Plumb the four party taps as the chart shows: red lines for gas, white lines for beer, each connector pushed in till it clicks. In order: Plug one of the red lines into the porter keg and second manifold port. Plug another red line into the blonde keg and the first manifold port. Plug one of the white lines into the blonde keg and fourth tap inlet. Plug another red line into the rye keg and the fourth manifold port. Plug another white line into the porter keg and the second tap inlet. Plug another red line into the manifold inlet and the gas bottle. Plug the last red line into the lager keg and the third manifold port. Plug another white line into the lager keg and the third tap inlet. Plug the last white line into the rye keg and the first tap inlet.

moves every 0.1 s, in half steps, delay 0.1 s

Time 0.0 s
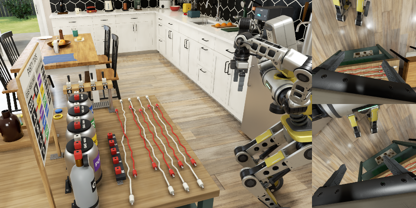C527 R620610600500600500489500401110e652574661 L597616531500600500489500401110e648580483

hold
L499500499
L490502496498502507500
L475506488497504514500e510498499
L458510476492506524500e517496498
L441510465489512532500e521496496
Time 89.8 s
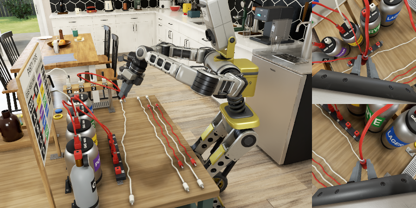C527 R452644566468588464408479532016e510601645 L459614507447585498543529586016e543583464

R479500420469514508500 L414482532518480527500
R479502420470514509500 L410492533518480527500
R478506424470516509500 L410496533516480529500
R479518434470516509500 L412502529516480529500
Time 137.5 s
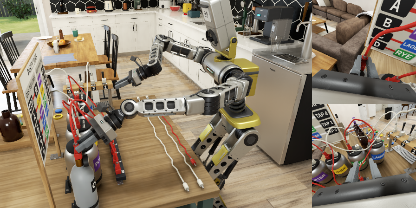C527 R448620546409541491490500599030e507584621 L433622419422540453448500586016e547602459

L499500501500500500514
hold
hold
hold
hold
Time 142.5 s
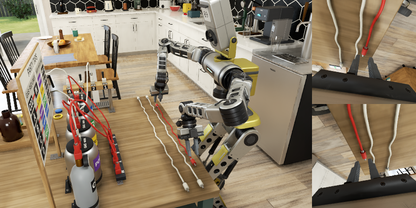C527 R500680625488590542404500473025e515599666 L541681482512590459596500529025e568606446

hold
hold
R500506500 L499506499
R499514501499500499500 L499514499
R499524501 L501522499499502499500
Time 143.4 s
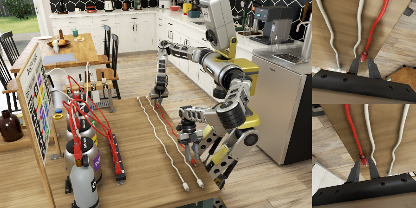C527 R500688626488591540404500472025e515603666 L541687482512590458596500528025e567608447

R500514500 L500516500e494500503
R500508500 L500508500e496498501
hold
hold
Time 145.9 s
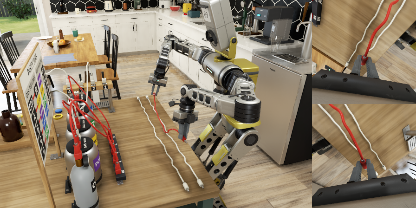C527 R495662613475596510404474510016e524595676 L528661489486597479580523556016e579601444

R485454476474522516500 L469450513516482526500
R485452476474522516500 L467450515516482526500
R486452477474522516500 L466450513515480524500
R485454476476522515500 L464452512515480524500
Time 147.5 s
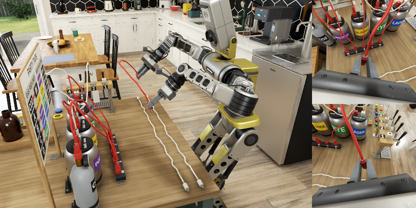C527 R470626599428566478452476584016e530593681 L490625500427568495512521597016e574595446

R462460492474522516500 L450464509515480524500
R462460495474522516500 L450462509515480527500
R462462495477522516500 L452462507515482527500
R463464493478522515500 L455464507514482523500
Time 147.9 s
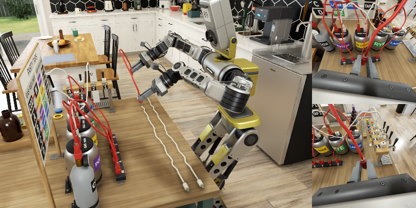C527 R462617598418553480469488594016e527593679 L479617502416554490495511599016e568593448

R470468495480518514500 L462470506512484519500
R477474497484514510500 L472478505510488516500
R486484497490508507500e495492491 L483486502505494511500
R493492498496504504500 L492492500503496506500
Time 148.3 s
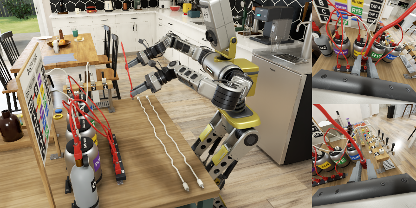C527 R456611597411543484482499598016e524592675 L472611503411543485484501599016e561593451

L497496500
L499498501
R500500500
hold
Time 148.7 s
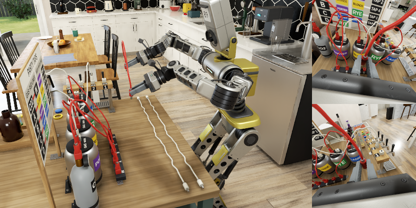C527 R456610597411542485483500599016e524591675 L471610503411542484483500599016e560592452

hold
hold
B500500502
B500500511
B500500528
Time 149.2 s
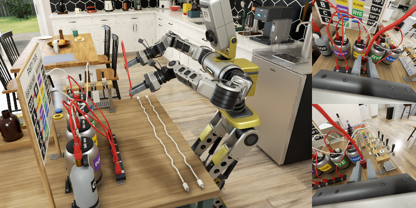C527 R455610596411542484482500598016e523591675 L471610503411542484482500598016e561592452

R500498497 L501500499 B500500544
L503500497 B500500551
R500500497 B500500547
L500500500 B500500533
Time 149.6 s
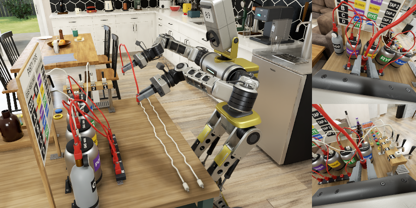C527 R454610577413542473470500595016e512591665 L482610487414542473470500595016e575592448

L499500501 B500500514
R498500504 L497500503
hold
hold
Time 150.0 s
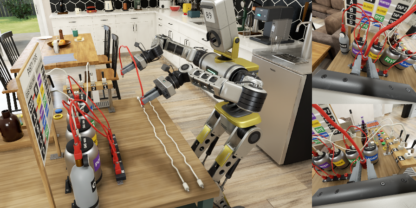C527 R453610572415542470466500594016e507591660 L485610482415542469466500594016e582592447

hold
hold
hold
R490490498 L494506506500502500500
R477478497 L486514511500506500500
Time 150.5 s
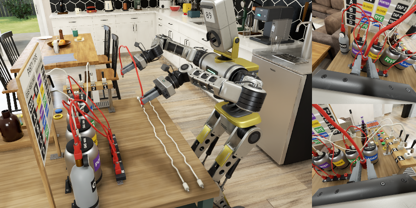C527 R453610572415542470466500594016e507591660 L485610482415542469466500594016e582592447

R460466496500502500500 L474526519500508500500
R445458494500504500500 L465534525500512500500
R428460494500504500500 L458542529500514500500
R417468491499504501500 L455546531500516500500
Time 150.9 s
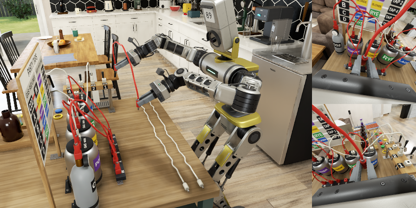C527 R443602571414543471468500595016e506589657 L479616487413542476473500596016e578594448

R408482491e484492463 L454548536500518500500
R405494491500504500500 L454546536501518501500
R405500491 L454546533501516501500e467518515
R407508489499502501500 L454548533500516500500e464518518
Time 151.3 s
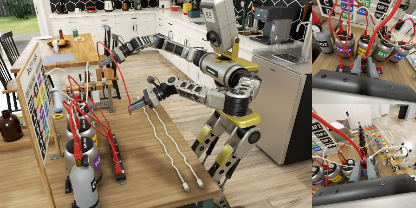C527 R424599569414543474471500596016e502588649 L469626494410542487485500599016e571599451

R411518491499502501500 L454548536500516500500e467518518
R418524489 L455548534500518500500e468522519
R428530488 L455548531500518500500
R437532489 L457548530500516500500
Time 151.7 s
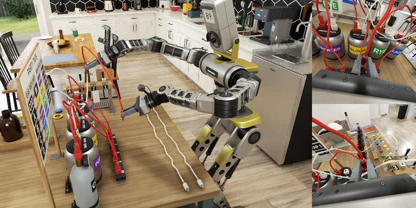C527 R405603567413543474472500596016e498591638 L459637502410543498498500600016e563603455

R449540487 L461554526500516500500
R459544486 L464558520501516501500
R472546485 L467560515501516501500e478528518
R482544484e495516474 L469562513500516500500e481526521
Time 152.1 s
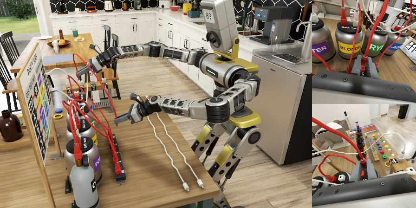C527 R395611564413542474472500596016e495595628 L450649507410542509510500600016e557610459

R488538481 L470558509500516500500e484534518
R494532476 L473558509500514500500e485546519
R498528474 L477552508500512500500e490548518
R499522479 L481540507499508501500e491538517
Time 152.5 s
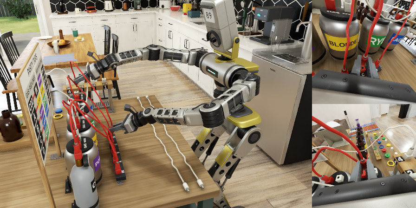C527 R392619559413542474472500596016e494599622 L444662509412543519521500598016e553618463

R499514484 L489524505e495528513
R497512489 L493516504500502500500e496522510
R497508494 L496508501e501516504
R500506497 L499506501
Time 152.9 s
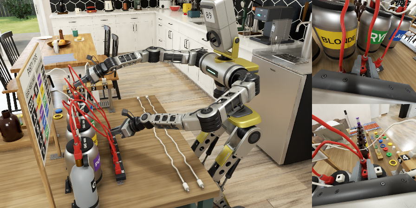C527 R392622556413542474472500596016e494601618 L441667510412543522524500597016e552624466

hold
L500500500
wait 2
R500502500 L501504501
R500506497500500503500 L500506503
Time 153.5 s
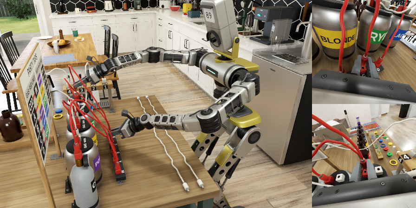C527 R392623556413542474472500596016e494601618 L441667510412542522524500597016e552626467

R502512493 L500512506e503522506
R502516493498500504500 L501516507e506528506
R503518494498500504500 L501518507
R503520497 L500518506
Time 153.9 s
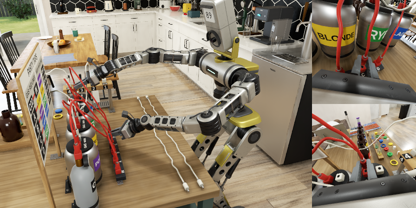C527 R392625555412540474472500596016e494602618 L442670511412543522524500597016e552629468

R500520497 L500520503
R499520499 L500520500
R500522500 L500522500499500499500e501520507
R501528501 L500528500e503520509
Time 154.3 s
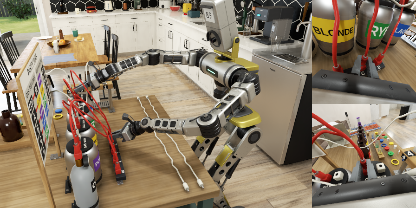C527 R392629554412539474472500596016e494604618 L441673512412542522524500597016e552633469

R500534500502500496500 L499534499499500496500e498516510
R499536501503500494500 L499534499499500493500
R499540501503500492500 L499538499
R499544501 L499542499
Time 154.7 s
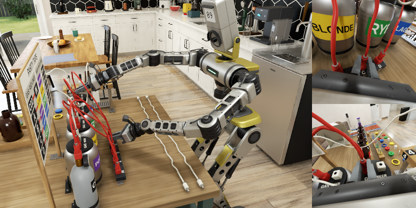C527 R392631554411537473471500596016e494606618 L441675512412542522524501597016e553635470

R499544501 L499540499e501518510
L499536499e501516510
hold
hold
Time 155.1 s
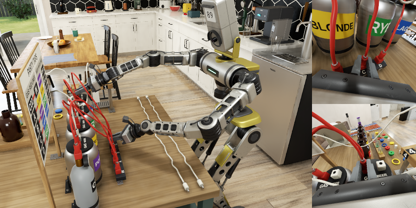C527 R392632554411538473471500596016e494607617 L441676512412542522524500597016e553637471

R499530501 L499532499
R499524501503500494500 L499524499499498496500
R499516501502500496500 L499516499
R499506501501500499500 L499508499499500499500
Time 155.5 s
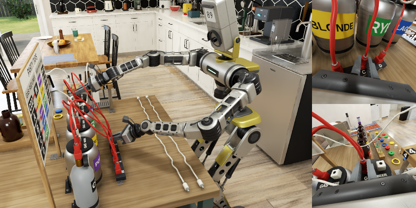C527 R392632554411538473471500596016e494607618 L441676512412542522524500597016e553638471

R499502501 L499504499500500500500
R499498501500500500514 L500500500500500500514
hold
L499498499
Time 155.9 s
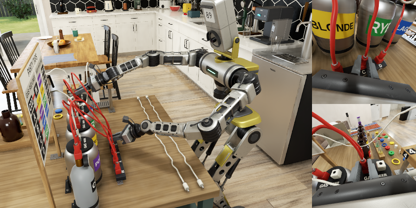C527 R392632555411538473471500596030e494606619 L441676512412542522524500597028e554638471

hold
hold
hold
R508496503 L509498497
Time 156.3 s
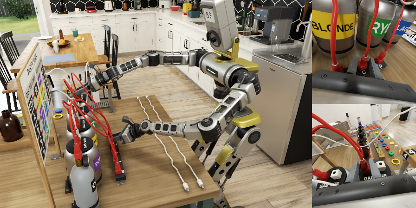C527 R392631555411538473471500596030e494606619 L441676512412542522524500597030e554638471

R518492505 L518492496
R532482511501500501500 L530486494
R544476514503500500495 L537482492500500500495
R556470518507496496500 L547478491497502497500
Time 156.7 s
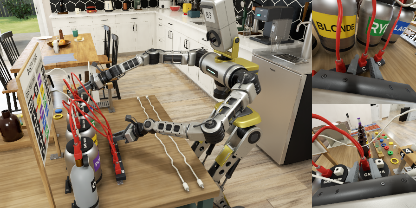C527 R397629556411537473471499596030e494605623 L446674511412542521524501597029e557638468

R565466519512492492500e513460560 L552474494493506493500
R574462520517486489500e516452557 L557472496489508488500e522446457
R582466522523482486500e518452554 L560472496485510484500
R587474525527480485500 L564478492482512478500
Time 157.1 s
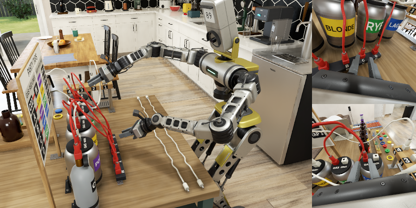C527 R412621560416545471464492593025e496597636 L457668509415549522528505596025e563632459

R591484526529478484500 L564482486481514477500
R596492528529478484500 L563490476481516477500
R598498528529478484500 L562498466478516477500
R597502529530478482500 L560502459478516477500
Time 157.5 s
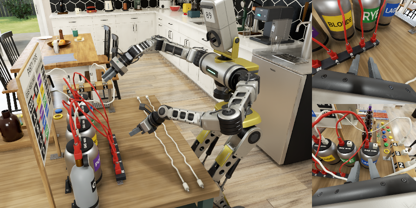C527 R432618566426560470449478583025e501590647 L471665505427564522539513591025e568618452

R594504532530478482500e525476535 L560502456479516475500
R584512542529478484500 L562504455479514475500
R569522553529478484500 L562504455481514477500
R552536566530480482500 L561504453479516478500
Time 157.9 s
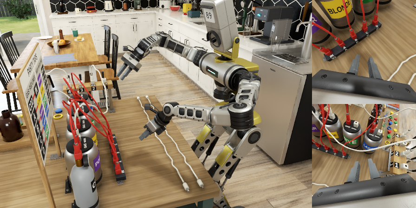C527 R451619574438573473434469568025e506586656 L484666496441579518551519584025e575610448

R539546576530480482500 L561502453478516477500
R532554583529478484500 L562502452479514475500e530478491
R529556586529478484500 L562502452481514477500e527476494
R529554586529480484500 L562502452479514478500e531484492
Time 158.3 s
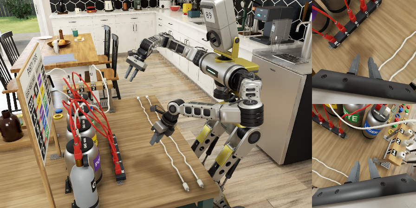C527 R459629590451585481420465549025e512590666 L498666486457589511564522574025e583606445

R529554586529480484500 L561502453478514477500
R528552587529478484500 L561500453478514477500
R526552588529478484500 L562500452479514478500
R526552588529480484500e532516530 L562500452479514478500
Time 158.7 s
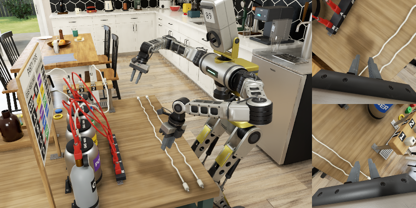C527 R465641609463593493410466528025e519596675 L511666476472596500575521563025e589603444

R528552587529480484500e532520530 L562500452479514475500
R528550587529480484500e529522525 L561500451479514475500
R526552588529480484500 L561500451479514478500
R526550588529480484500 L561502451479514478500
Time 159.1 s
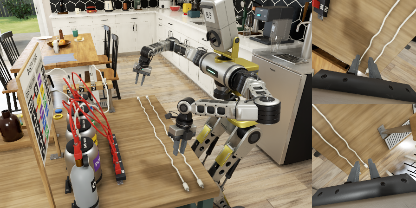C527 R471652628475596508404474508025e526600682 L524666465488598487584517551025e595602443

R526550588530480485500 L558502453478514477500
R525552584530478485500 L553512457478514477500
R523554580527478485500 L549524459479514478500
R521560571527480485500 L542538466481514477500
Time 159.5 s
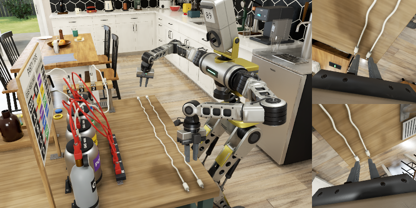C527 R477663646483595525402486487025e532606686 L536668455502596472591510540025e600603442

R517564561526482486500 L533546471482512478500
R513560546520486489500 L523544478485510484500e484504501
R511550531514490492500 L517538483488508490500
R505534517509494497500 L510528490492504494500
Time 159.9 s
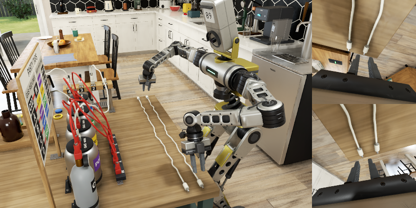C527 R480676658488591539403498474025e535609688 L543677449512591460595501531025e599605442

R500520506504496499500 L506520497
R499510501 L501510501
R500506500 L500504500
hold
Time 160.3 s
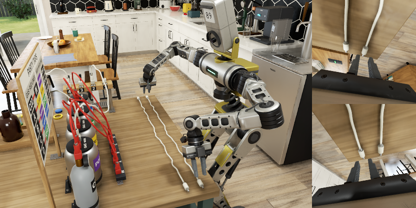C527 R481680660488590542404500472025e534609687 L544680449513590458595500530025e598606442

R500500500
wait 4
L499500501
hold
hold
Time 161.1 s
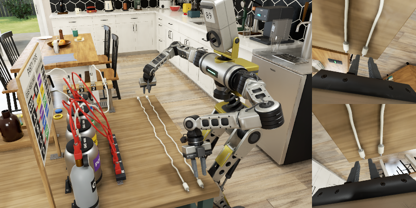C527 R481680660488590541404500472025e534609687 L544680448513590458595500530025e598606442

hold
R501506499 L500506500501502499500
R503512497 L500514500
R503520497 L500522500503500500500
R503526497497500500500 L500528497
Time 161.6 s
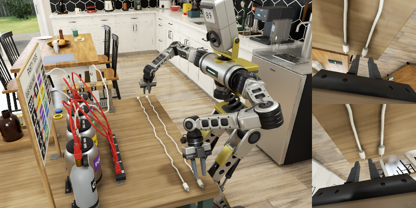C527 R481681659488590541404500472025e534609687 L544682449513590458596500529025e597606442

R503530497 L500530497501502501500
R504532499 L500530500503502500500
R501528499 L500524500
R500522500 L500516500
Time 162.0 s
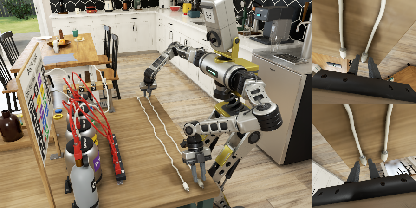C527 R482687659488591540404500472025e532610686 L544688448513591460596499529025e596608442

R500512500 L500510500
hold
hold
R500500500500502500475 L500500500501502501475
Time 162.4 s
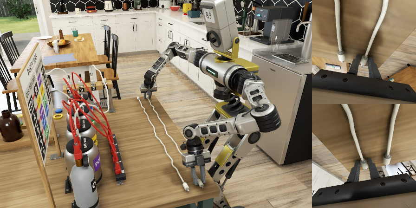C527 R482690659488591540404500472025e531610686 L544690448513591460596499529025e595609442

hold
R499500499500500500500 L500500500500500500500
hold
R500500500
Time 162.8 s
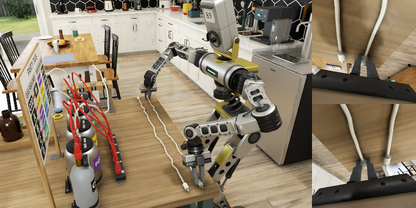C527 R482690659488591541404500472016e531610686 L544690448512591461596500528016e596609442

hold
hold
R501490499 L500490503
R500478497 L498480504
R497462491497502503500 L497468506500498503500
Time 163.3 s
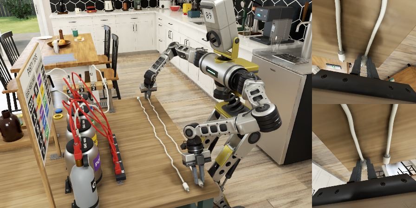C527 R482689659488591540404500472016e531610686 L544689449512591461596499528016e596609442

R495452486494506506500 L496460510501496504500
R486440480491512508500 L490456518503492509500
R477436475487518512500 L484454524505488514500
R470436471483522517500 L480458528507484519500
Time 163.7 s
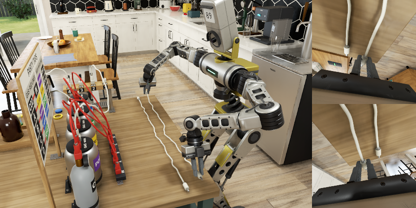C527 R479678655486592536403494479016e534609687 L542681451509592462595504532016e598607442

R468436470483524519500 L478460529507480521500
R465436469481524521500 L478462532508478523500e506486500
R463436469481524521500 L475460532509478524500
R463434469480526519500 L475462532509480524500
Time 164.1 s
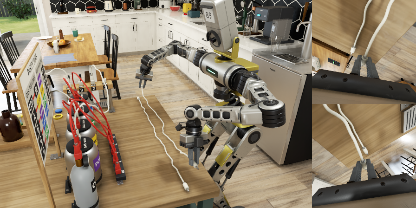C527 R472664649478594527403478498016e534607687 L537672458499595468587517546016e600605442

R464436468480526519500 L475462532509480524500
R464434468480524522500 L477462531509478524500
R463434469480524522500 L475460532508478526500
R463434469480526522500 L474460530508480526500
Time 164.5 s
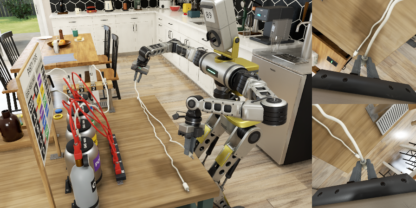C527 R465650642468593518409464520016e531605686 L532663465486595473574528561016e601603442

R463434469481526521500 L474460530508480523500
R463434469481524521500 L477460531508478523500
R458438468481524521500 L477460531509478524500
R454444466480524522500e478474480 L475460529508480526500
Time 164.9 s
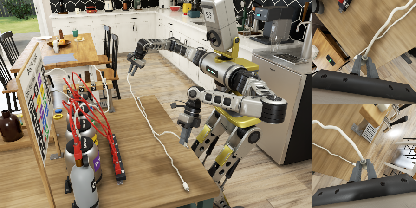C527 R456636636457589512421456542016e527602683 L527655471473593475558536573016e600601442

R450446465480526522500 L475460529508480526500e490482504
R446450463480526522500 L475460532509480524500e486478505
R444456462480524519500 L477460533509480524500e479486507
R443458460480524519500 L477462533509478524500e477488505
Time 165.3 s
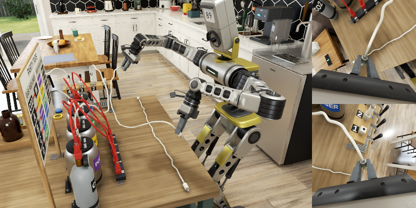C527 R445625628445583509438453563016e521596678 L522646478460589476539540583016e598598443

R443456460480526522500 L478464535509478524500
R442458462480526522500 L479466539506480524500
R442458462481524521500 L481468541506480524500
R440464460481524521500 L479470539508478526500
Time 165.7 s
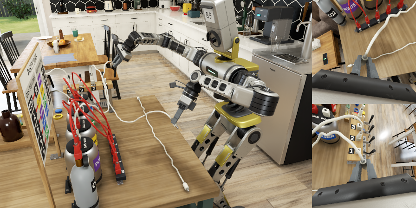C527 R433615620435575508459456580016e514592670 L517638486449582474518540590016e592595444

R439470459480524522500 L479468539509478524500
R437480457480526522500 L481468541509480524500
R437486457480526522500 L481468541509480524500
R435494457482524522500 L479468539509478524500
